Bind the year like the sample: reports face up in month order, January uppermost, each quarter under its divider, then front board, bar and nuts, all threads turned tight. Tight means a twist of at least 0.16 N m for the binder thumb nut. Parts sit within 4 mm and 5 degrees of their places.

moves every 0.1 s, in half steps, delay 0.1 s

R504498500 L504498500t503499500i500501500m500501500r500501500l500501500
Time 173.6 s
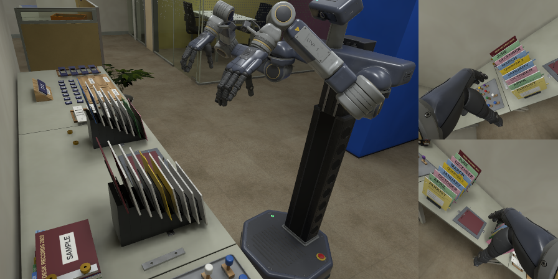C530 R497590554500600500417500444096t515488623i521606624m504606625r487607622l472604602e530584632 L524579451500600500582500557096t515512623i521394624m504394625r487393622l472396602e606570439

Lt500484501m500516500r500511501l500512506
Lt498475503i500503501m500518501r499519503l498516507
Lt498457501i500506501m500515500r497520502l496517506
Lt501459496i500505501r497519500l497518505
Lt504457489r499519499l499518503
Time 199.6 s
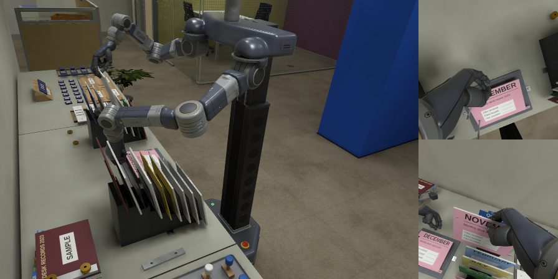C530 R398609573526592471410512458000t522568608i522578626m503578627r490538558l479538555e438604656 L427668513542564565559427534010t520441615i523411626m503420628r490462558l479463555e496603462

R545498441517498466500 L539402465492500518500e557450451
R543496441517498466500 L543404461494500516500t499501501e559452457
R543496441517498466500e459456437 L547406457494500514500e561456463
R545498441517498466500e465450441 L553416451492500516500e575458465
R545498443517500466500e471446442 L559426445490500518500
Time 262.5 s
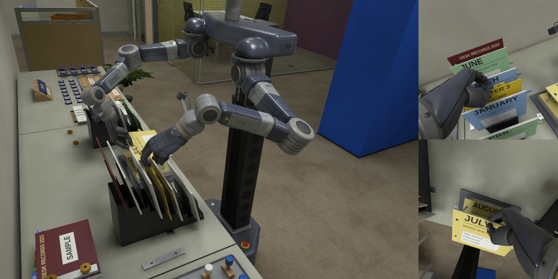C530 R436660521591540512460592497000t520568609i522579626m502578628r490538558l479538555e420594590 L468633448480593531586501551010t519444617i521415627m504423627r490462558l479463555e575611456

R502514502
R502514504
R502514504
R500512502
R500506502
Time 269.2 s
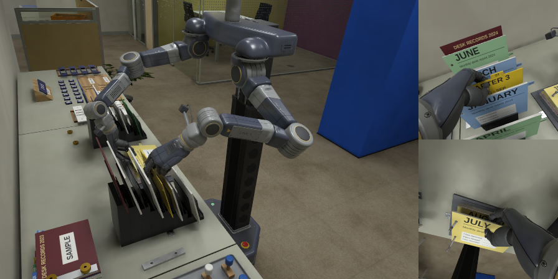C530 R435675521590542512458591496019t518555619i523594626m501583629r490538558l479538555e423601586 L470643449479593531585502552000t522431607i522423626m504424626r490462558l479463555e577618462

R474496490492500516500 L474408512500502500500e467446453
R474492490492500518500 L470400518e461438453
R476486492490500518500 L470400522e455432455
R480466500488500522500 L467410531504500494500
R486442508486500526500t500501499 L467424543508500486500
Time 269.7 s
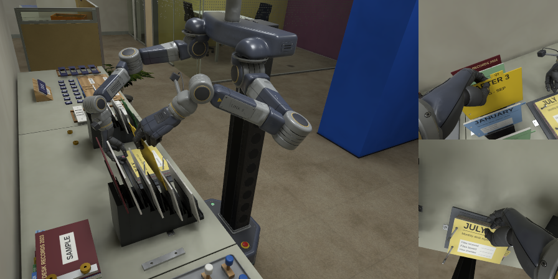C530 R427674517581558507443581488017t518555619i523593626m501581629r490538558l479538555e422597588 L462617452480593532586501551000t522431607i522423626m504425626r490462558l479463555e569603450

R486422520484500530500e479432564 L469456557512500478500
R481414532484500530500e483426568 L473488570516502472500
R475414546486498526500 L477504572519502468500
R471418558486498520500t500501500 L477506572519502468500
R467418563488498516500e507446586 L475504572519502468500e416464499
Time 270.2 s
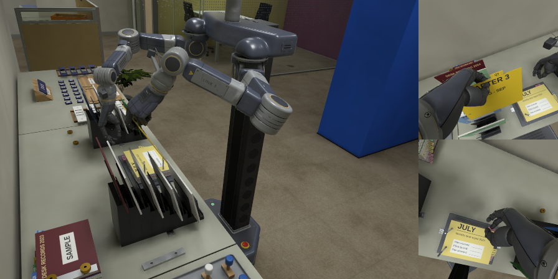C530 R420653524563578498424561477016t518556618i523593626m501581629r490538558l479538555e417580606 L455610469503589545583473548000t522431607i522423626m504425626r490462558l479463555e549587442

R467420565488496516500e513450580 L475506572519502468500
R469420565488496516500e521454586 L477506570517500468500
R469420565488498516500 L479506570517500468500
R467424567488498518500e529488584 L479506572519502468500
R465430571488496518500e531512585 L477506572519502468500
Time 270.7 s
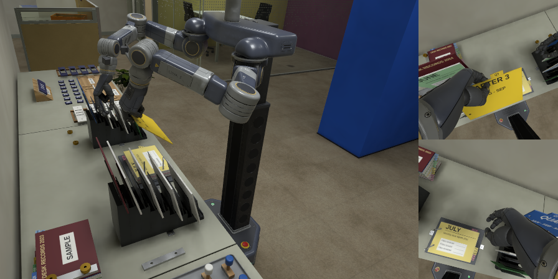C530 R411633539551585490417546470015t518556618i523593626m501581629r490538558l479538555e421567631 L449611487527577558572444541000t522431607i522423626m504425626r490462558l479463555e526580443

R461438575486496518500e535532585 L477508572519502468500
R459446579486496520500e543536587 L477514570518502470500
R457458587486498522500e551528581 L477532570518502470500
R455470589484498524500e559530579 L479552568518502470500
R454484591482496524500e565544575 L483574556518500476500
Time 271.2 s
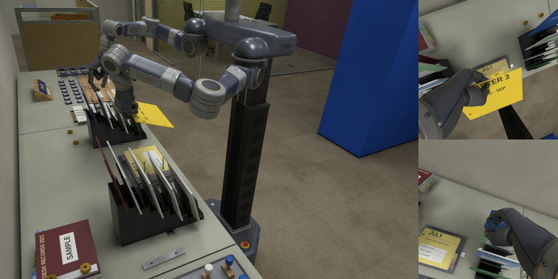C530 R397617563532592478410522462015t518556618i523593626m501581629r490538558l479538555e433572655 L442616508550551570549417525000t522431607i522423626m504425626r490462558l479463555e505582451

R457500589484496524500e565556565 L485592544516500482500
R467526577486496520500 L488602530512500488500
R481546562490498516500 L490604522508500492500
R495552538494498510500e538548521 L492602516508500494500e486550528
R506548516 L494596514508500496500e484544530
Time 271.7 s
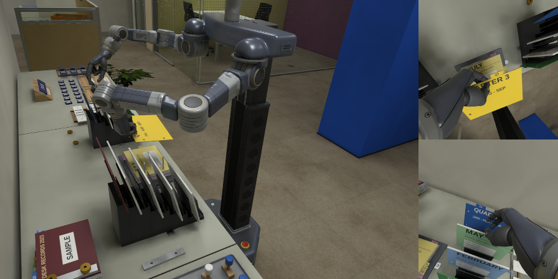C530 R387623584516593466409500458015t518556618i523593626m501581629r490538558l479538555e451588672 L438642519557534575537408514000t522431607i522423626m504425626r490462558l479463555e495598460

R506528504500500502500 L496578512506500496500e486536528
L498556510504500496500
L500530504
hold
L504498500
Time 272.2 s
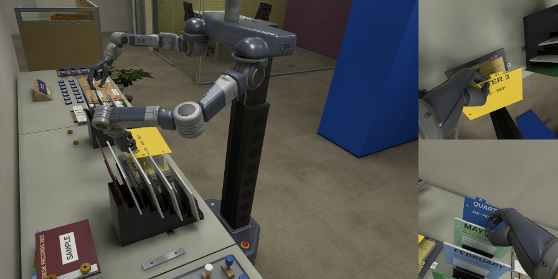C530 R387628585515593466410499457015t518556618i523593626m501581629r490538558l479538555e454593673 L437658521559528576533406509000t522431607i522423626m504425626r490462558l479463555e492607466

R504498498
hold
hold
R504498498 L502498498
R506498496 L504498496
hold
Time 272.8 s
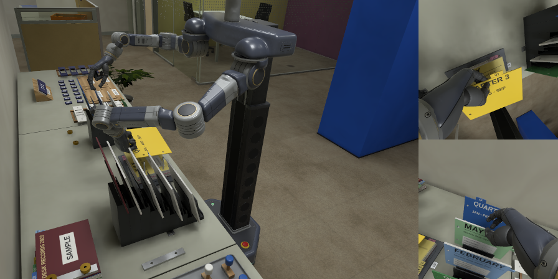C530 R387628584515593466410499457015t518556618i523593626m501581629r490538558l479538555e454592673 L437658521558529576533406510000t522431607i522423626m504425626r490462558l479463555e492607466

hold
L502498500
hold
L502502500500498502500
L502508498498496504500
L504514498496496504500
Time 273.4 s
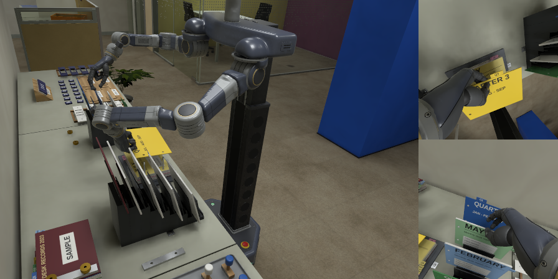C530 R388628584515593466410499457015t518556618i523593626m501581629r490538558l479538555e454592673 L437658521558529576534406510000t522431607i522423626m504425626r490462558l479463555e493607466

L504514498496498504500
L502514498496498502500
L502514498
L502512500
L502512500
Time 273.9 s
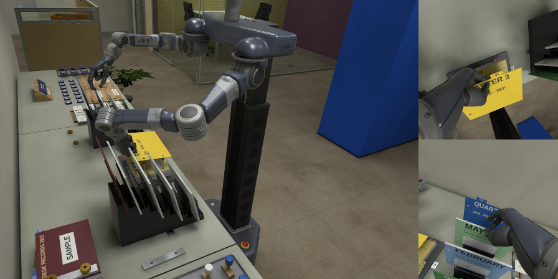C530 R388628584515593466410499457015t518556618i523593626m501581629r490538558l479538555e454592673 L437662521555533577536408514000t522431607i522423626m504425626r490462558l479463555e494609465

L504512500
L504514500
L502510498500500502500
L502504498
hold
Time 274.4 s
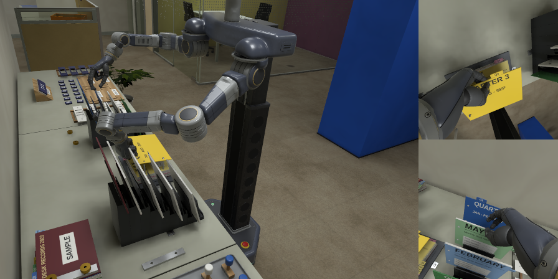C530 R388628584515593466410499457015t518556618i523593626m501581629r490538558l479538555e454592673 L437666521555533577536408514000t522431607i522423626m504425626r490462558l479463555e494610466

hold
L504514500
L504528500
L504532500e492508512
L502528498
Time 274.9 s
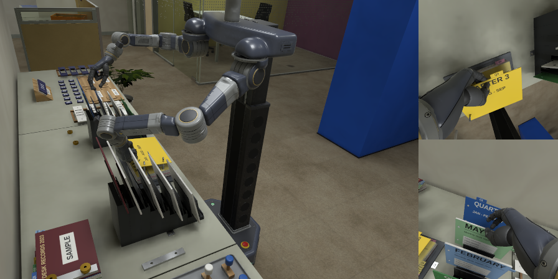C530 R388628584515593466410499457015t518556618i523593626m501581629r490538558l479538555e454592673 L437670521555533576536408514000t522431607i522423626m504425626r490462558l479463555e494612467

L502516498500500500500
hold
hold
Lt498509507i500492500m500492500
Lt496516511i500482499m500486500
Lt494524515i500481499m500485500
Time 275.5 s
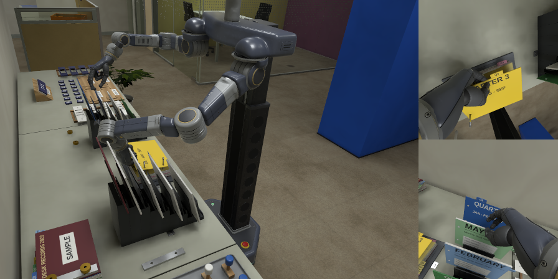C530 R388628584515593466410499457015t518556618i523593626m501581629r490538558l479538555e454592673 L437673521555533576536408514000t522432608i522422626m504424626r490462558l479463555e494613468

Lt497512507i500484498m500485499
Lt501497498i501500500m500497500
Lt503489494i500508501m500503500
Lt502491494i500510501m500508500
Lt501495497i500507501m500510500
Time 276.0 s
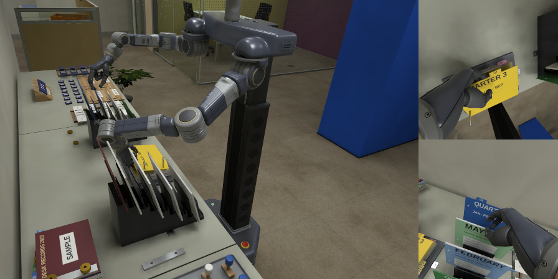C530 R388628584515593466410499457015t518556618i523593626m501581629r490538558l479538555e454592673 L437673521555533576536408514021t519444617i522406626m504410626r490462558l479463555e494613468

Li500507500m500503500
Li500503500m500499500
Li500499500m500495500
Li500497500m500497500
Li499496500m500499500
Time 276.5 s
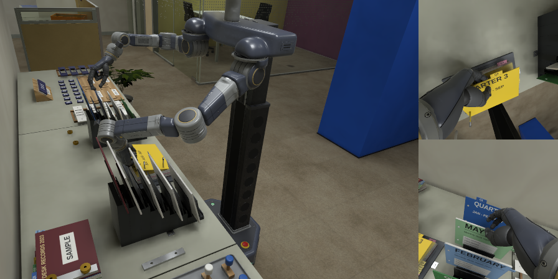C530 R388628584515593466410499457015t518556618i523593626m501581629r490538558l479538555e454592673 L437673521555533576536408514010t520439614i522414626m504415626r490462558l479463555e494613468

Li499497501
L500500498i500499501
L488498492496500508500i500503500
L474496486494500514500
L466494479492500516500
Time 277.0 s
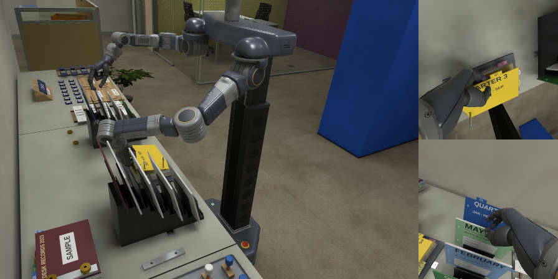C530 R388628584515593466410499457015t518556618i523593626m501581629r490538558l479538555e454592673 L436674520555534576537408514013t520439614i521410627m504414626r490462558l479463555e493612468

L464494479492500516500
L468492481492500518500m500501500
L472484482490500520500t500501501i500499500
L484460482488500524500t499503502i500499499m500500499e514472470
L498434482486500528500t499503502i500498499m500499499e533460451
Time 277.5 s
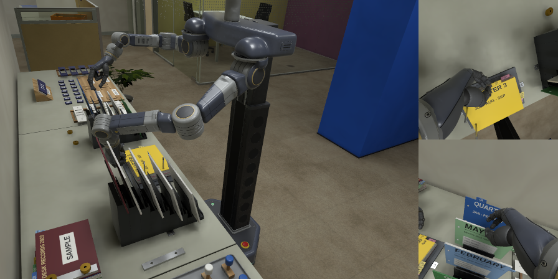C530 R388628584515593466410499457015t518556618i523593626m501581629r490538558l479538555e454592673 L426672515548550572552418522011t520440614i521413626m504414626r490462558l479463555e492609468

R504498500 L508418472484500530500t499503502e543456445
L515410462484500530500e549456447
L517408448486498524500e551456453
L519412436490498520500e551456459
L521416432490498516500
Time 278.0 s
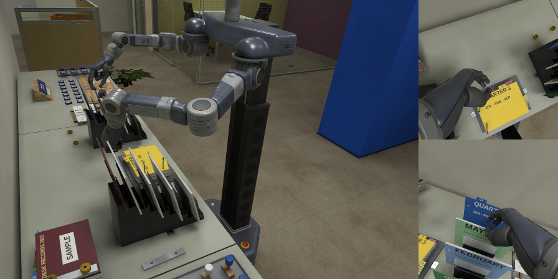C530 R388628584515593466410499457015t518556618i523593626m501581629r490538558l479538555e454592673 L426651505531571563571438534016t519443617i521411626m504413625r490462558l479463555e504597454

L523416432490498516500
L525416432490498516500
L525416430490500516500e552460477
L523418428490500516500e550458481
L523422426488498516500
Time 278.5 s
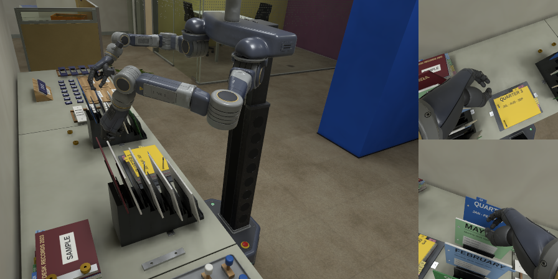C530 R388628584515593466410499457015t518556618i523593626m501581629r490538558l479538555e454593673 L431631488519580557578453540016t519443617i521411626m504413625r490462558l479463555e519586445

L525430422488498518500
L527438414488498520500
L530448408486498522500e564494491
L532460405486498524500e564500493
L532474403484498524500e564510497
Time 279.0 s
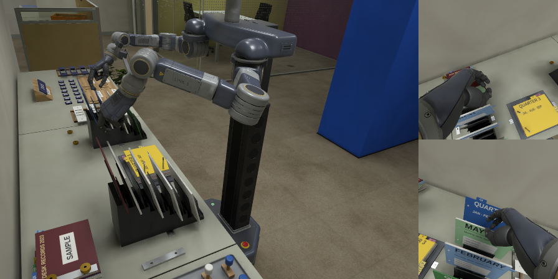C530 R388628584515593466410499457015t518556618i523593626m501581629r490538558l479538555e454593673 L437610463501589545585475547016t519443617i521411626m504413625r490462558l479463555e535580442

L532488403484496524500
L531512415486496520500
L531536435490498516500
L525550464494500510500e538542509
L518548488496500506500
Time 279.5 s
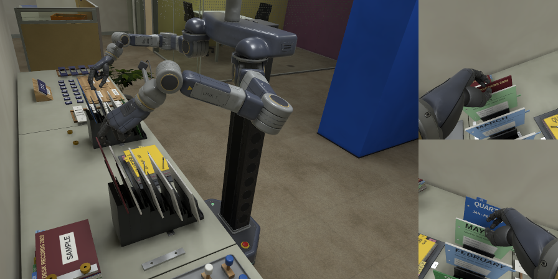C530 R388628584515593466410499457015t518556618i523593626m501581629r490538558l479538555e454592673 L445611438482593533586498551016t519443617i521411626m504413625r490462558l479463555e551589442

L510530502
hold
hold
hold
hold
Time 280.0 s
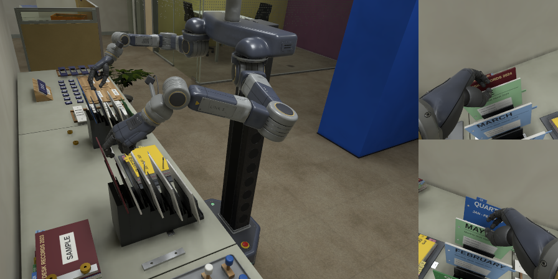C530 R388628584515593466410499457015t518556618i523593626m501581629r490538558l479538555e454592673 L447618437480593531586502551016t519443617i521411626m504413625r490462558l479463555e555593444

L502498500
Lt502492495
hold
hold
hold
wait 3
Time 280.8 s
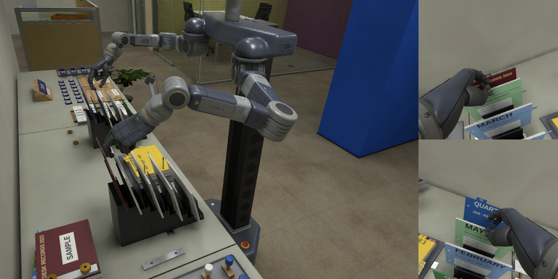C530 R388628584515593466410499457015t518556618i523593626m501581629r490538558l479538555e454592673 L447618437480593531586501551008t521435612i521411626m504413625r490462558l479463555e555593444

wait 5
L502500502
hold
hold
hold
L504514502500498500500
L508530502
L508532504502498500500
L506528504
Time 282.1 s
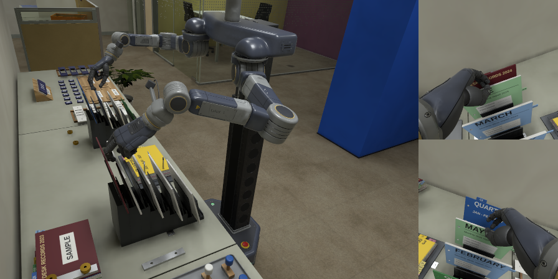C530 R388628584515593466410499457015t518556618i523593626m501581629r490538558l479538555e454592673 L448622437480593531586501552008t521435612i521411626m504414625r490462558l479463555e556595444

L506526504m500499501
L508524502
L506522502m500499501
L504520502m500499500e502504502
L502512502m500499499
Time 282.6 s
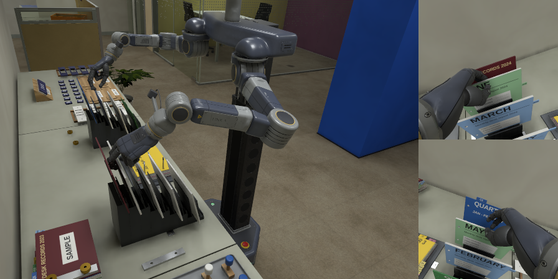C530 R388628584515593466410499457015t518556618i523593626m501581629r490538558l479538555e454592673 L449629438480593532585501552009t521435612i521411625m504413626r490462558l479463555e557600446

Lm500499498
Lm499499498
hold
Lt502493493i500506500
Li500516500m500512501
Li500515500m500511502
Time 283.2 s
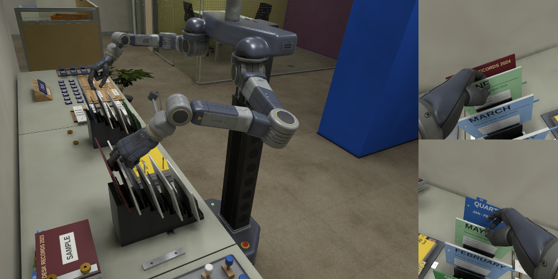C530 R388628584515593466410499457015t518556618i523593626m501581629r490538558l479538555e454592673 L449630438480593532585501552006t521434611i521412625m504414624r490462558l479463555e558600446

Lt501496496i500514500
Lt501493493i500514499m500506500
Lt501489490i500515499
Lt501487488
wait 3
L498476498500502500500
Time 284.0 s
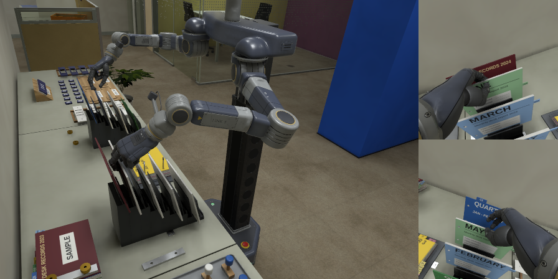C530 R388628584515593466410499457015t518556618i523593626m501581629r490538558l479538555e454592673 L449630438479593532585501552000t522432608i522421627m503421626r490462558l479463555e558600446

L490448496
L482422502498502502500
L476408510e464442483
L472400520500500498500e460434485
L474404528504500494500e454434489
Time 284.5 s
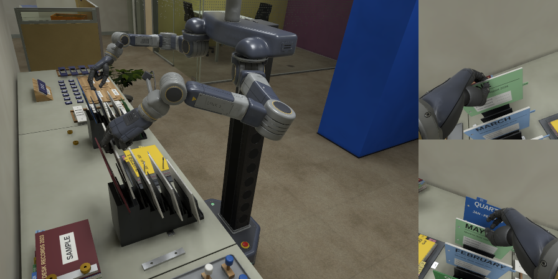C530 R388628584515593466410499457015t518556618i523593626m501581629r490538558l479538555e454592673 L444613438480593531586502551000t522432608i522421627m503421626r490462558l479463555e553592443

Re496500498 L485432546510500484500e452438493
L499464562516500474500e450448497
Re496502498 L505480570519502468500e450454501
L507488570519502468500e448456505
L509492568519502468500
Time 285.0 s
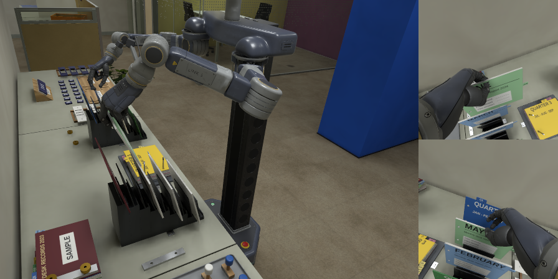C530 R388628584515593466410499457015t518556618i523593626m501581629r490538558l479538555e454592673 L442600454500590543584477549000t522432608i522421627m503421626r490462558l479463555e540576442

L509488568519502468500
L509492568519502468500
L509494568519502468500
L509494568519502466500
L509494570519502466500e444484517
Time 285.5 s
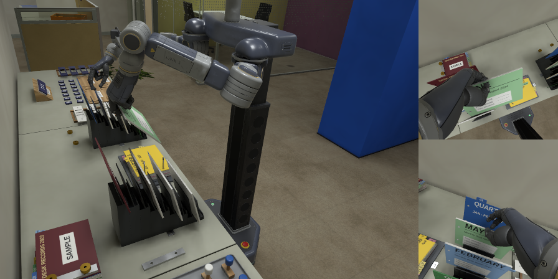C530 R388628584515593466410499457015t518556618i523593626m501581629r490538558l479538555e454593673 L445597471524579556575448542000t522432608i522421627m503421626r490462558l479463555e526569444

L509492570519502468500
L509496570519502468500
L507508572519502468500e454496519
L503526572518502470500e456498519
L497552568516500474500e454522517
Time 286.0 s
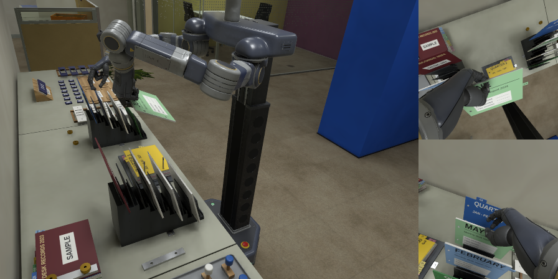C530 R388628584515593466410499457015t518556618i523593626m501581629r490538558l479538555e454592673 L447597493548554569552419527000t522432608i522421627m503421626r490462558l479463555e513567449

L493576564514500478500e460552513
L489590552512500486500e466558511
L485598540508500492500e468558513
Re496500498 L485600534506500496500e472558516
L485600534506500496500e476560518
